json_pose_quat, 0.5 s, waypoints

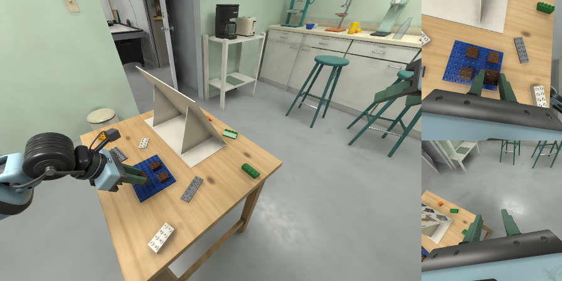R 536 -324 339, 73 -11 -68, -14 -99 0, 42. L 486 250 82, 40 -41 -82, -71 -70 1, 30. Base. Camera 227 8 479, 74 7 -67, 9 -100 0
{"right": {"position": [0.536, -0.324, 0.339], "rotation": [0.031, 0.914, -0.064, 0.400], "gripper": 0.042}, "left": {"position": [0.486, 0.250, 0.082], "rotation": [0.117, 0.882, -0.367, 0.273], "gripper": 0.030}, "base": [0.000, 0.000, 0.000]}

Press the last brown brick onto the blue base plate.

{"right": {"position": [0.535, -0.324, 0.339]}, "left": {"position": [0.487, 0.249, 0.056], "gripper": 0.021}}
